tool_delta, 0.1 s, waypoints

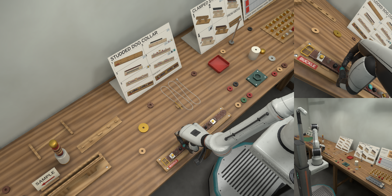R 192 1331 554, -6 100 5, -65 -8 76, 2, tips 24 49 153, 26 81 156, 9 64 90, -14 61 80, -31 60 72. Base. Camera 1361, 0 85 53, 100 0 0

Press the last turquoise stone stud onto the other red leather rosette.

R499499511501499500498t502514495i502488494m500500500r500500500l501500501 B500500500
